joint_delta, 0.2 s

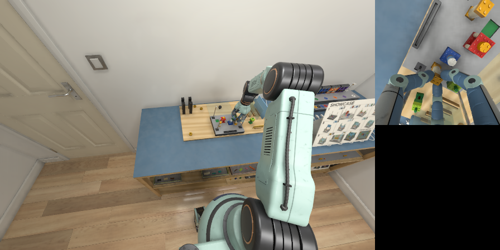R joints 21 50 80 1 46 -23, 550 -217 95, -1 -1 -100, 100 3 -1, 14, tips 0 -15 145, 12 7 147, -13 8 147. Torso joints 321. Base. Head -7 53. Camera 42 200 764, 60 -8 -80, -13 -99 0

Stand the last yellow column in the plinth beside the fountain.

R500499500500500500487t500511495i483493491m519492489 B500500500
